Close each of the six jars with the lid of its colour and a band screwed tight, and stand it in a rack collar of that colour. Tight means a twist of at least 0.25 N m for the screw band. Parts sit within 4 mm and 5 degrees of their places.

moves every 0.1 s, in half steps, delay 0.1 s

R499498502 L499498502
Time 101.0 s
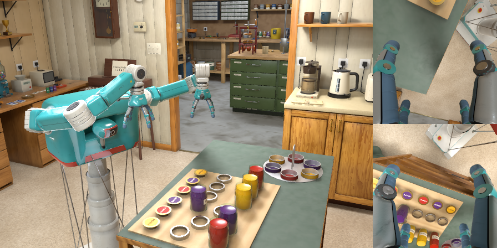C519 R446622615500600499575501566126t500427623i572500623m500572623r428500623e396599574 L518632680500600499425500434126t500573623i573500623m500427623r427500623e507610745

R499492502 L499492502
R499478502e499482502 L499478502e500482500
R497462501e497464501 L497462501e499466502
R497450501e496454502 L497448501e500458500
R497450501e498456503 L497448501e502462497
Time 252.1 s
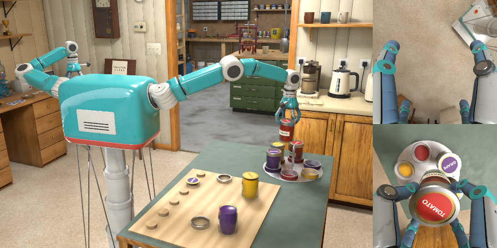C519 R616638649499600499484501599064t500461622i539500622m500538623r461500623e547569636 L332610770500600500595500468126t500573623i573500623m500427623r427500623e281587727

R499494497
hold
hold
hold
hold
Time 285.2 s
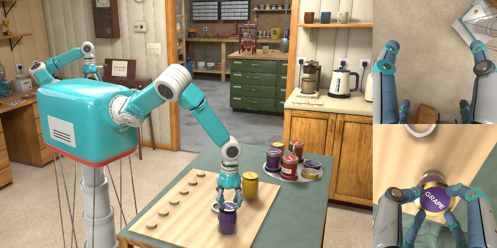C519 R533670525499600499566500425047t500470623i531500623m500530623r470500623e489559526 L360611756500600500577500436126t500573623i573500623m500427623r427500623e297587735

R499500497
R499498497
R498500496
R498500496
R496498495i499500500
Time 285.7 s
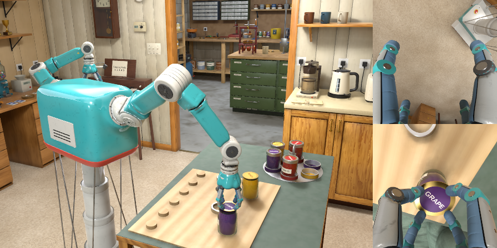C519 R533670525499600499566500425047t500470623i531500623m500530623r470500623e489559526 L360611756500600500577500436126t500573623i573500623m500427623r427500623e297587735

hold
R497500498
hold
R498496496
R498496496
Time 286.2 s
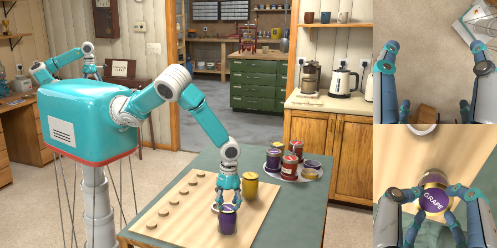C519 R533670525499600499566500425047t500470623i530500623m500530623r470500623e489559526 L360611756500600500577500436126t500573623i573500623m500427623r427500623e297587735

R499498497
R500500500
hold
hold
hold
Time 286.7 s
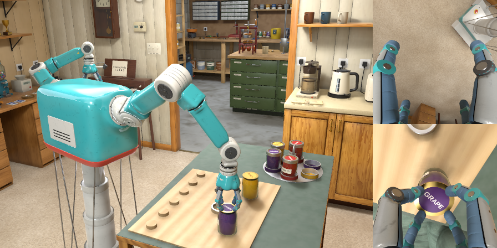C519 R532671524499600499566500425047t500470623i530500623m500530623r470500623e489559526 L360611756500600500577500436126t500573623i573500623m500427623r427500623e297587735

R498494499
R500490500
R500484500
R498476499t500496500i504500500m500504500r496500500
R499462497t500487500i513500500m500512500r487500500
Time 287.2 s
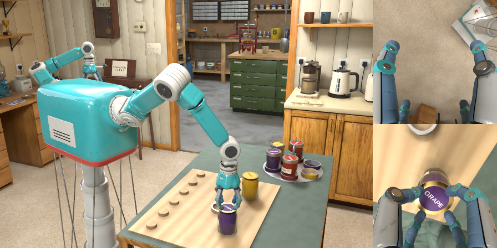C519 R532668524499600499566500425047t500470623i530500623m500530623r470500623e487558526 L360611756500600500577500436126t500573623i573500623m500427623r427500623e297587735

R498450499t500483500i518500500m500517500r482500500
R500448500t500486500
R500454500r491500500
R500470500
Rm500502500
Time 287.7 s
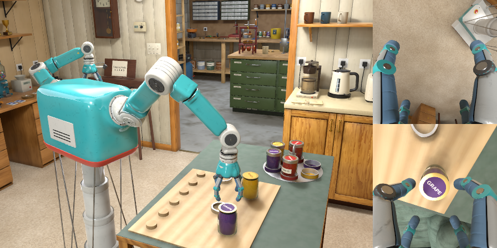C519 R532658524499600499566500425080t500453623i547500623m500546623r453500623e482553526 L360611756500600500577500436126t500573623i573500623m500427623r427500623e297587735

hold
hold
hold
R498504520
R495512545500496500500
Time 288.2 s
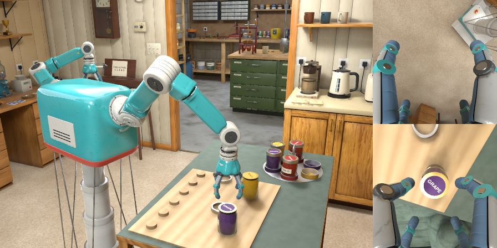C519 R532657524499600499566500425082t500452623i548500623m500548623r452500623e481553526 L360611756500600500577500436126t500573623i573500623m500427623r427500623e297587735

R491522571500482500500
R490528589500464500500
R489534600500446500500
R490538598501436498500
R490548586502430501500
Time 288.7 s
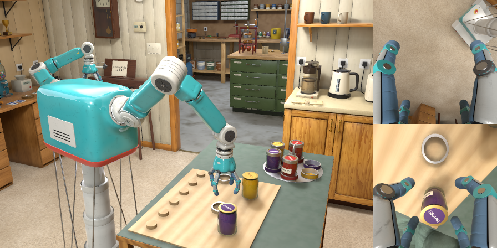C519 R530665547499600499586500449082t500452623i548500623m500548623r452500623e490556529 L360611756500600500577500436126t500573623i573500623m500427623r427500623e297587735

R492556569502432501500
R496554544500440500500
R497542521501454498500
R497522505501476498500
R498504499500492500500
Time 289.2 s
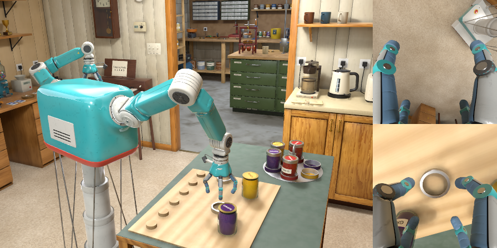C519 R529678560499600499600501497083t500452623i548500623m500548623r452500623e499565531 L360611756500600500577500436126t500573623i573500623m500427623r427500623e297587735

hold
hold
R500514500
R500530500
R498544499
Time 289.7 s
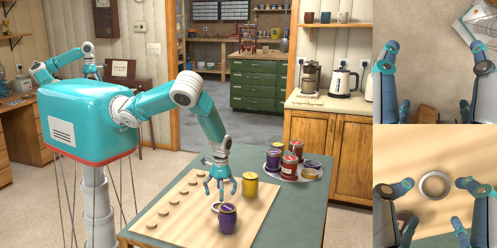C519 R529680560499600499600501501083t500452623i548500623m500548623r452500623e500567531 L360611756500600500577500436126t500573623i573500623m500427623r427500623e297587735

R500550500
R500546500
R500538500t500504500i496500500m500496500r504500500
R498526499t500505500i495500500m500495500r505500500
R498516499m500495500
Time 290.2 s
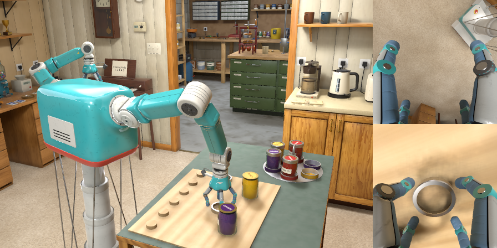C519 R529692560499600499600501501082t500452623i548500623m500548623r452500623e506576533 L360611756500600500577500436126t500573623i573500623m500427623r427500623e297587735

R500506500t500505500i495500500m500495500r505500500
R500500500t500505500i495500500m500495500r505500500
Rt500505500i495500500m500495500r505500500
Rt500505500i495500500m500495500r505500500
R500494500t500501500i498500500m500498500r502500500
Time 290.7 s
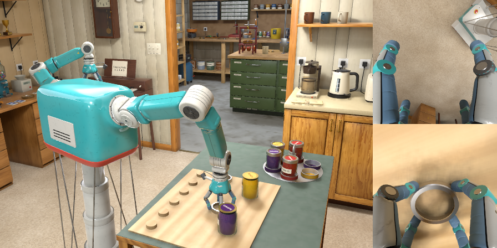C519 R529695560499600499600501501068t500460624i541500623m500541623r459500623e507578533 L360611756500600500577500436126t500573623i573500623m500427623r427500623e297587735

R499476497t500512497i483500496m500482496r518500496
R499452497t500523492i468500488m500467488r533500488
R500426493t500531488i459500481m500458481r542500481
R501406487
R501402478500506500500t500529489r540500482e442432485
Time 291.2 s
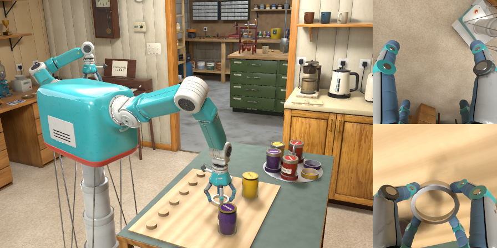C519 R529684559499600499600501501064t500462623i539500623m500539623r461500623e503571532 L360611756500600500577500436126t500573623i573500623m500427623r427500623e297587735

R502408469500514500500m500460482
R503424455500520500500
R504444445500524500500
R508468431500526500500
R510486418500526500500
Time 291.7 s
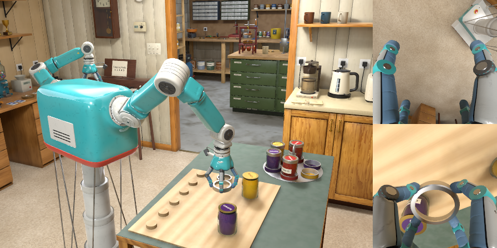C519 R530664548500600499599500484064t500462623i538500623m500539623r461500623e488556529 L360611756500600500577500436126t500573623i573500623m500427623r427500623e297587735

R510500411500526500500
R509504408500526500500
R508504426500522500500
R506502450500518500500
R503500474
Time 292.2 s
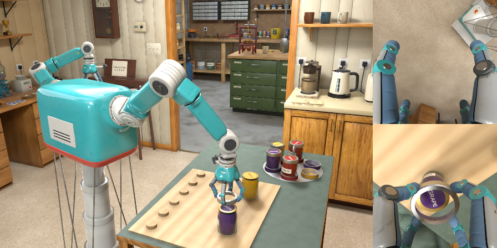C519 R532665526500600500593500462064t500462623i538500623m500539623r461500623e485556526 L360611756500600500577500436126t500573623i573500623m500427623r427500623e297587735

hold
hold
hold
R497510501
R497522501
R499526502
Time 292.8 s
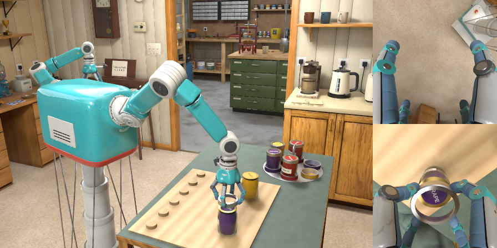C519 R532666524500600499592500460064t500462623i538500623m500539623r461500623e486557526 L360611756500600500577500436126t500573623i573500623m500427623r427500623e297587735

R500526500499500502500
R498520499
R500512500
R500506500
hold
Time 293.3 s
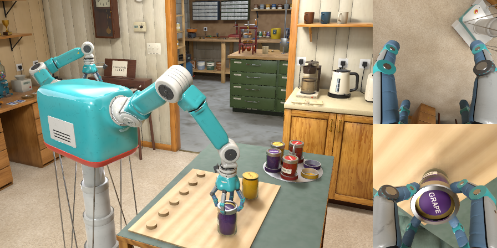C519 R532672525499600499592501460064t500462623i538500622m500539622r461500623e490560526 L360611756500600500577500436126t500573623i573500623m500427623r427500623e297587735

hold
hold
R500502500500544500500
R500502500500586500500
R500504500500602500500
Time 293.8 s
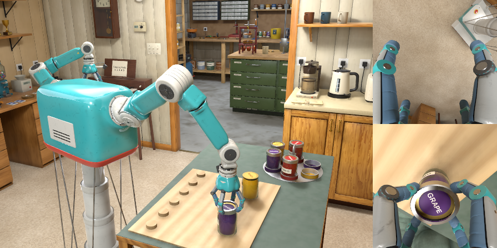C519 R532672525499600499581500441064t500462623i538500622m500539622r461500623e490560527 L360611756500600500577500436126t500573623i573500623m500427623r427500623e297587735

R500504500500604500500
R500504500500604500500
R500504500500604500500
R498504499500604500500
R498504499500604500500
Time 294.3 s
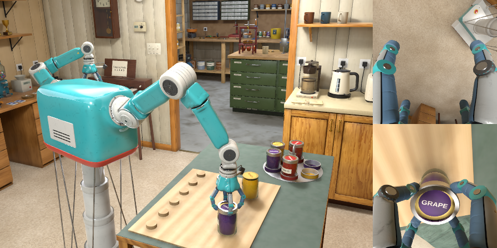C519 R532672524499600499499499400064t500462623i538500622m500539622r461500623e493559530 L360611756500600500577500436126t500573623i573500623m500427623r427500623e297587735

R498504499500604500500
R498504499500604500500
R497504501500604500500
R497504501502604501500
R497504501502604501500
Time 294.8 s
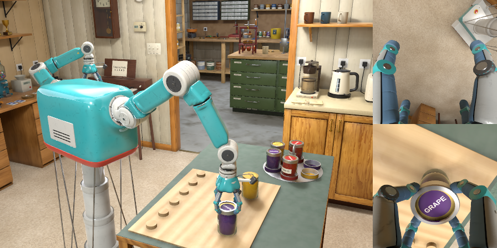C519 R532673524499600499413499451064t500462623i538500622m500539622r461500623e496557535 L360611756500600500577500436126t500573623i573500623m500427623r427500623e297587735

R499504502500604500500
R499504502500604500500
R499504502502606501500e509502508
R499504502502604501500
R499504502502604501500
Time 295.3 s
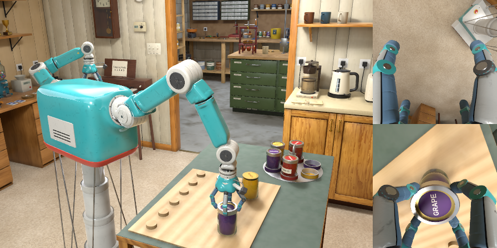C519 R532673524500600499406500535064t500462623i539500622m500539622r461500623e498557537 L360611756500600500577500436126t500573623i573500623m500427623r427500623e297587735

R499504502502604501500
R499504502500604500500
R499504502500604500500i461501483r540501482
R499504502502604501500
R499504502502604501500
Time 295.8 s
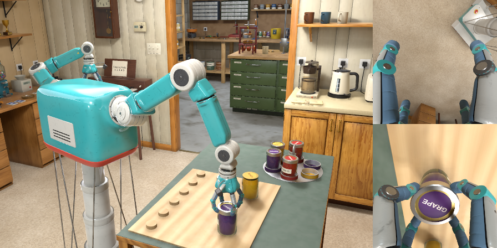C519 R532673524500600499484501599064t500462623i538500622m500539622r461500623e502556543 L360611756500600500577500436126t500573623i573500623m500427623r427500623e297587735

R499504502502604501500
R499506502502604501500
R499506502502604501500t500522493i469501490m500468489r532501489
R499506502500606500500t500508498i489500498m500488498r512500498
R499504502500598500500t500499500i501500500m500501500r499500500
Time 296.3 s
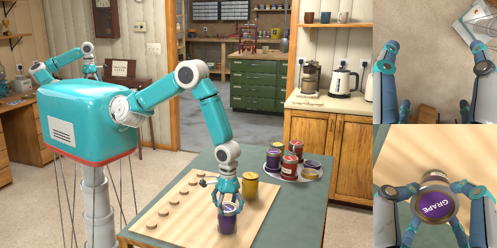C519 R532673524500600498572501570065t500461623i539500623m500539622r461500623e505557549 L360611756501600500577500436126t500573623i573500623m500427623r427500623e297587735

R499502502502566501500t500498500i502500500m500502500r498500500
R500500500t500497500i503500500m500503500r497500500
R500498500501474498500t500496500i504500500m500503500r497500500
R500496500501432498500t500494500i506500500m500505500r495500500
R499498502500412500500t500496500i504500500r496500500
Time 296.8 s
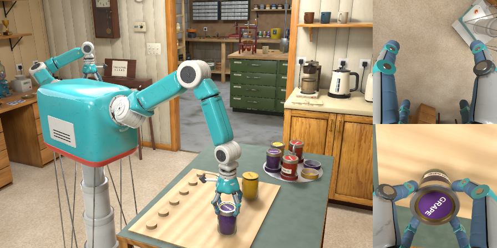C519 R532674525500600499575501566074t500456623i544500623m500543623r456500623e505557549 L360611756500600500577500436126t500573623i573500623m500427623r427500623e297587735

R500498500500408500500
R498496499500408500500
R498496499500408500500
R498496499500408500500
R500498500500406500500
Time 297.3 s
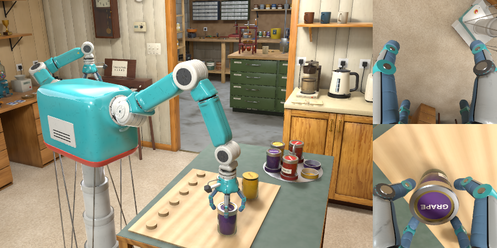C519 R532674525499600499507501600079t500454623i546500623m500546623r454500623e503557545 L360611756500600500577500436126t500573623i573500623m500427623r427500623e297587735

R500498500500408500500
R500496500500410500500t500504500i495500500m500495500r504500500
R500496500501408498500t500505500r505500500
R498498499501414498500t500505500i495500500m500495500r505500500
R499498497498446499500t500501500i495500500m500495500r505500500
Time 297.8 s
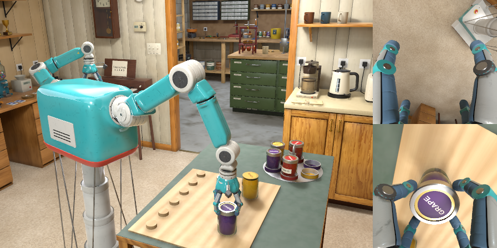C519 R532674525499600500428499570073t500457623i543500623m500543623r457500623e500557540 L360611756500600500577500436126t500573623i573500623m500427623r427500623e297587735

Rt500499500i500500501m500495500r505500500
R500496500500498500500r500500501
R500496500t500506499i492500499m500493499r508500499
Rt500518496i474500493m500477494r524500493
Rt500528491i461500484m500463485r538500484
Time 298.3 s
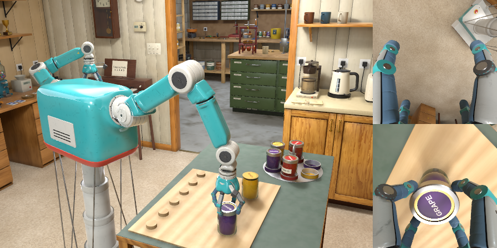C519 R532674524499600499418500558066t500459622i540500623m500539623r460500623e500557539 L360611756500600500577500436126t500573623i573500623m500427623r427500623e297587735

R500502500500504500500t500529490i459500482m500460482r541500482
R500508500500512500500r540500482
R500512500500540500500
R500516500500568500500
R500518500502582501500r539500483
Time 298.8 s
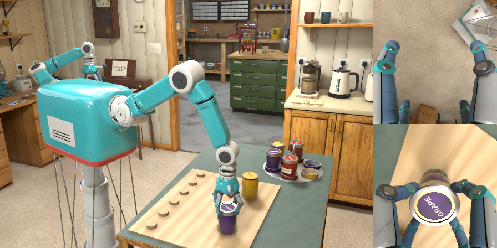C519 R532674525500600499432501573064t500461622i539500622m500538622r462500622e501558539 L359611756501600500577500436126t500573623i573500623m500427623r427500623e297587735

R498518499502586501500
R498520499502588501500
R498520499502586501500
R498520499502578501500
R498520499502570501500
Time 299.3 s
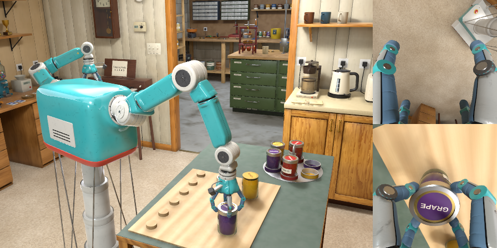C519 R532674525500600498508501600064t500461622i539500622m500538622r462500622e503558544 L359611756501600500577500436126t500573623i573500623m500427623r427500623e297587735

R498520499502566501500
R497520498502566501500
R497520498502568501500
R496522500503566502500
R496522500503550502500
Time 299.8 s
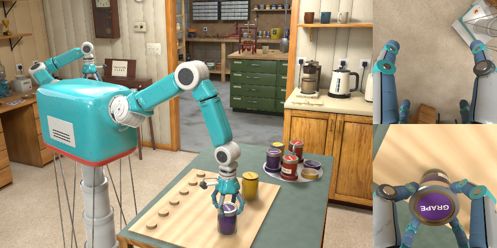C519 R532675524500600498558501582064t500460622i539500622m500538622r461500622e505558547 L359611756501600500577500436126t500573623i573500623m500427623r427500623e297587735

R504502498500480500500 L505496496
hold
hold
R498502499
hold
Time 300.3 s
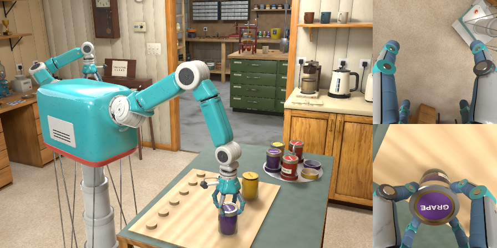C519 R533674524500600498554501584064t500460622i539500622m500538622r461500622e505558547 L360611756500600500577500436126t500573623i573500623m500427623r427500623e297587735

R502494497
R507474495
R522448485500500500500
R542426475502500501500
R558416467
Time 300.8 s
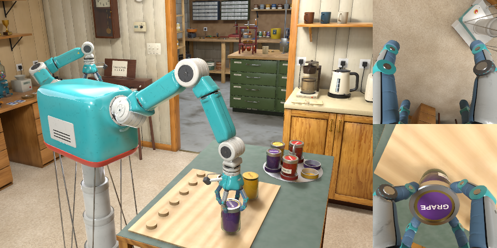C519 R536668522499600499555501584064t500460622i539500622m500538622r461500622e504555549 L360611756500600500577500436126t500573623i573500623m500427623r427500623e297587735

R569420461
R573426457
R575432458
R576432456
R575432458
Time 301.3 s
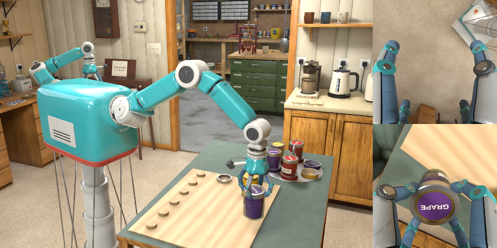C519 R556649512499600499555501584064t500461622i539500622m500538622r461500622e505557548 L360611756500600500577500436126t500573623i573500623m500427623r427500623e297587735

R566440462
R547454470
R528468479
R512480491
hold
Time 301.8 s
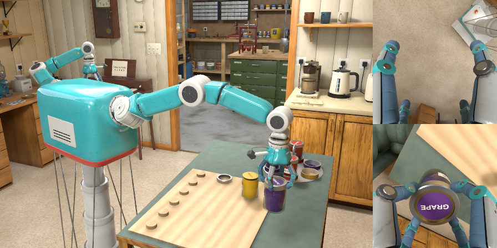C519 R569638504499600499555501584064t500461622i539500622m500538622r461500622e507569539 L360611756500600500577500436126t500573623i573500623m500427623r427500623e297587735

hold
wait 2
B500500502
B500500506
B500500512
B500500516
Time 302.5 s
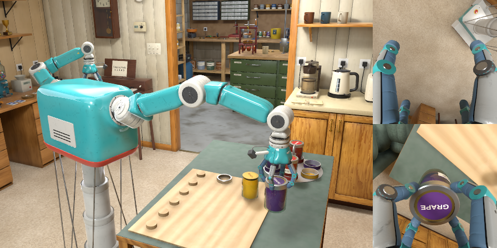C519 R569637505499600499555501584064t500460622i539500622m500538622r461500622e507570539 L360611756500600500577500436126t500573623i573500623m500427623r427500623e297587734

B500501518
B500501517
B500502515
B500502513
B500503510
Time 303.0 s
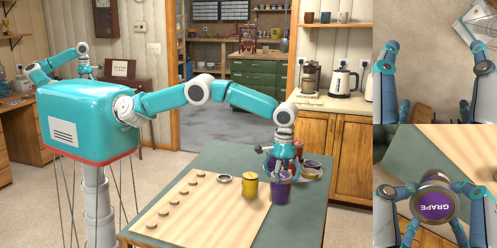C519 R576637514499600499550501587064t500460622i539500622m500538622r461500622e512570545 L353611754500600500580500441126t500573623i573500623m500427623r427500623e291587729

L497496498
hold
B502504501
B504504502
B505504500
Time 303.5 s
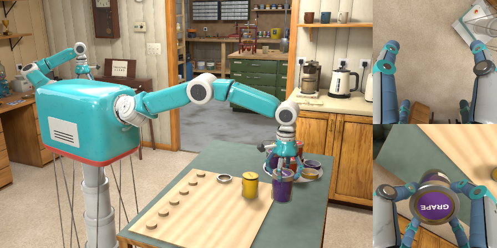C519 R578637518499600499548501588064t500460622i539500622m500538622r461500622e514570548 L350610753500600500582500442126t500573623i573500623m500427623r427500623e289587727

B506504498
B507504498
B508504498
B509504499
B510504500
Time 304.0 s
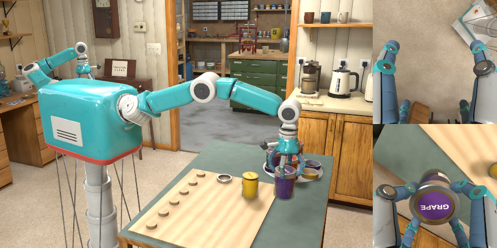C519 R581637523499600499547501588064t500460622i539500622m500538622r461500622e517570552 L351611755500600500582500443126t500573623i573500623m500427623r427500623e290587729

B510504499
B509504499
B509504499
B509504500
B508504500
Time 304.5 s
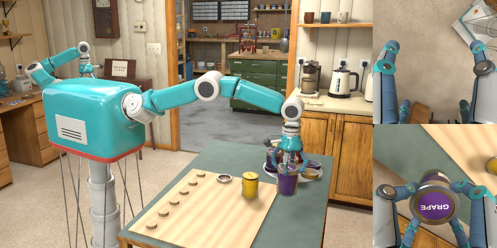C519 R585637528499600499547501588064t500460622i539500622m500538622r461500622e521570557 L353611760500600500583500444126t500573623i573500623m500427623r427500623e293587733

B506504501
B505504501
B504504502
B503504502
hold
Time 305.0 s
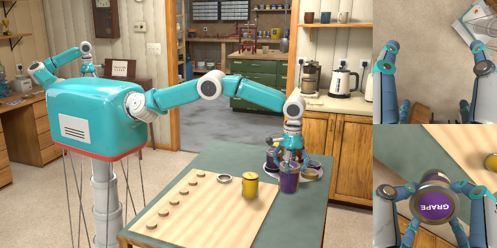C519 R587637532499600499547501588064t500460622i539500622m500538622r461500622e523570561 L355611763500600500583500444126t500573623i573500623m500427623r427500623e295587736

B504504503
B512504505
B521504504
R504494509 B530504500
B539503499
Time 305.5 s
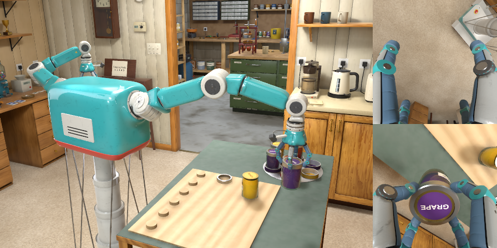C519 R593637542499600499544501590064t500461622i539500622m500538622r461500622e528570569 L354610766501600501584500446126t500573623i573500623m500427623r427500623e295587737

B547502498
B554502500
B560502504
B564502505
B567501507
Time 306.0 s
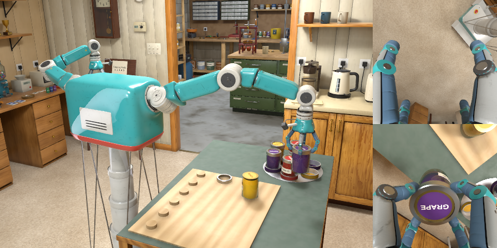C519 R613637578499600499540501592064t500460622i539500622m500538622r461500622e549570605 L364611790500600500587500450126t500573623i573500623m500427623r427500623e307587761

B569501508
B568501509
B567502508
B563502507
B559502504
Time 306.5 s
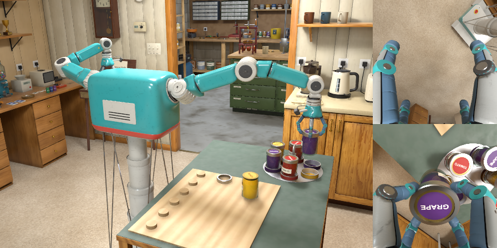C519 R636638623499600499534501594064t500461622i539500622m500538622r461500622e570570645 L374611819500600500590500456126t500573623i573500623m500427623r427500623e319587785

B553502502
B546502500
B537502497
B529502495
B520502493
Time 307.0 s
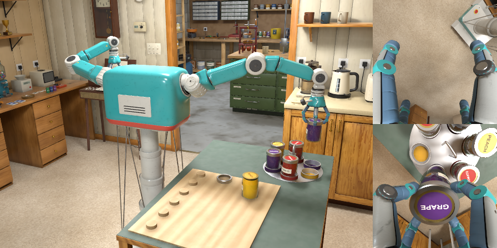C519 R650637652499600499530502595064t500461622i539500622m500538622r461500622e580570668 L379611837500600500591500460126t500573623i573500623m500427623r427500623e324587799

B510503491
hold
hold
hold
hold
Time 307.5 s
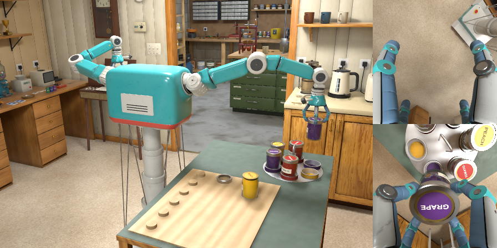C519 R651637654499600499531501595064t500460622i539500622m500538622r461500622e582570672 L382611843500600500591500459126t500573623i573500623m500427623r427500623e327587806

R502512501 B500500500
R504534498
R505558496
R505574496
R502582497
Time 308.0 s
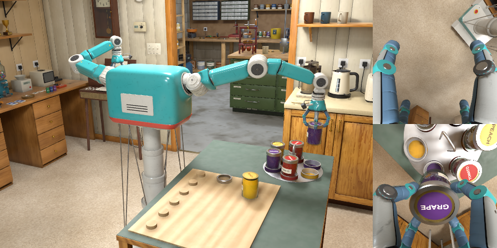C519 R651645654499600499531501595064t500461622i539500622m500538622r461500622e583575668 L383611843500600500591500458126t500573623i573500623m500427623r427500623e328587806

R503582499
R502576501
R499566502
R499552502
R500540500
